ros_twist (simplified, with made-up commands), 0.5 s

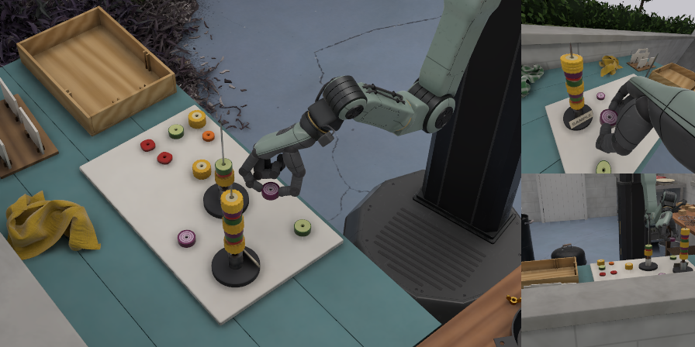R 629 -136 901, 39 17 -91, 40 -92 0, 18, tips 22 30 129, 23 81 130, 8 52 80, -14 49 71. Camera 1543 618 2275, -51 -43 -74, -64 77 -1

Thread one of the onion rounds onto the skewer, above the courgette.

twist: {linear: {x: -0.020, y: -0.094, z: 0.192}, angular: {x: 0.01, y: -0.01, z: 0.11}}
gripper: {position: 0.003}
thumb: {thumb_x: 0.000, thumb_y: 0.000, thumb_z: 0.000}
index: {index_x: 0.000, index_y: 0.000, index_z: 0.000}
middle: {middle_x: 0.000, middle_y: 0.004, middle_z: -0.007}
ring: {ring_x: 0.000, ring_y: 0.005, ring_z: -0.008}
